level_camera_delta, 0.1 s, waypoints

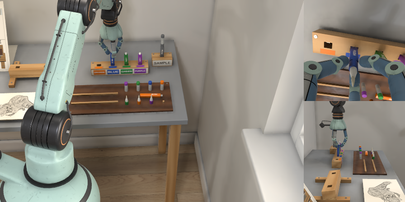R -154 1106 1417, 0 100 0, 96 0 -28, 20, tips 0 -19 147, 15 9 146, -16 10 146. Base. Camera 2015, 1 70 71, 100 -1 0

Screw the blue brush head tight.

R500500500500390500501t500500500i501501501m500500500 B500500500
